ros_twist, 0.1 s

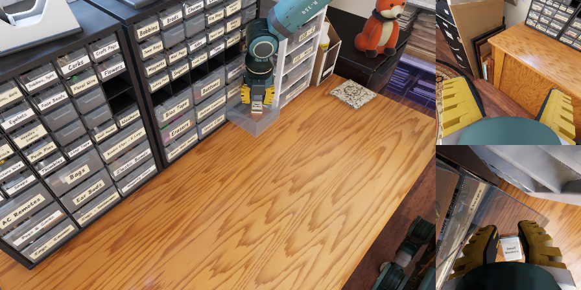R 166 -733 95, -11 -9 -99, -63 78 0, 30. L 505 35 254, 44 -76 -48, -86 -52 3, 87. Camera 701 -328 658, -45 -48 -75, -70 71 -4

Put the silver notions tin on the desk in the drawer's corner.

right_twist: {linear: {x: 0.006, y: -0.010, z: -0.096}, angular: {x: 0.00, y: 0.00, z: 0.00}}
right_gripper: {position: 0.026}
left_twist: {linear: {x: 0.000, y: 0.000, z: 0.000}, angular: {x: 0.00, y: 0.00, z: 0.00}}
left_gripper: {position: 0.087}
